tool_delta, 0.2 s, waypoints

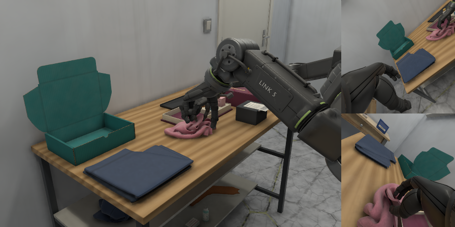R 114 504 1217, -17 98 -6, -93 -18 -31, 21, tips 13 22 105, 20 57 105, 6 56 105, -8 34 56, -18 32 50. L 67 289 682, 0 100 0, 79 0 -62, 56, tips 13 -4 105, 20 -71 105, 5 -74 105, -9 -34 55, -18 -33 50. Base. Camera 1376, -1 36 93, 100 3 0

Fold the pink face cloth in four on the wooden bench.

R500500500500500500492t500504500i500496500m500495500r500500500l500500500 L500500500500500500495t500496500i500501500m500503500r500500500l500500500 B500500500
